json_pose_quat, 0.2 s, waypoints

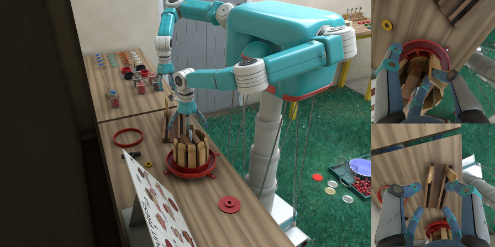R 323 -384 1019, 0 1 -100, -35 94 1, 60, tips 0 -36 123, 37 0 123, 0 37 123, -37 0 123. L 407 -69 979, 0 2 -100, -51 -86 -2, 2, tips 0 8 123, 75 0 122, 0 -8 123, -75 0 122. Base. Camera 971 831 1664, -44 -72 -53, -84 54 -3
{"right": {"position": [0.323, -0.384, 1.019], "rotation": [0.000, -0.179, 0.984, 0.005], "gripper": 0.060, "thumb": [0.000, -0.036, 0.123], "index": [0.037, 0.000, 0.123], "middle": [0.000, 0.037, 0.123], "ring": [-0.037, 0.000, 0.123]}, "left": {"position": [0.407, -0.069, 0.979], "rotation": [0.009, -0.964, 0.265, 0.000], "gripper": 0.002, "thumb": [0.000, 0.008, 0.123], "index": [0.075, 0.000, 0.122], "middle": [0.000, -0.008, 0.123], "ring": [-0.075, 0.000, 0.122]}, "base": [0.000, 0.000, 0.000]}

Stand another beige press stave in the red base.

{"right": {"gripper": 0.082, "thumb": [0.000, -0.051, 0.126], "index": [0.062, 0.000, 0.124], "middle": [0.000, 0.054, 0.126], "ring": [-0.062, 0.000, 0.125]}, "left": {"position": [0.407, -0.069, 0.980], "gripper": 0.000, "thumb": [0.000, -0.008, 0.112], "index": [0.076, 0.000, 0.122], "middle": [0.000, 0.016, 0.106], "ring": [-0.076, 0.000, 0.122]}, "base": [0.001, 0.000, 0.000]}
